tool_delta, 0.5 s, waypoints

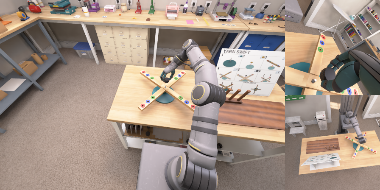R 154 490 508, -1 100 0, -94 -1 -33, 29, tips 13 17 104, 20 59 106, 5 60 106. Base. Head 8 52. Camera 643, 0 79 61, 100 0 0

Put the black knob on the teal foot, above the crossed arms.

R501499530501500485485t501513498i499493499m500494498 B500500500
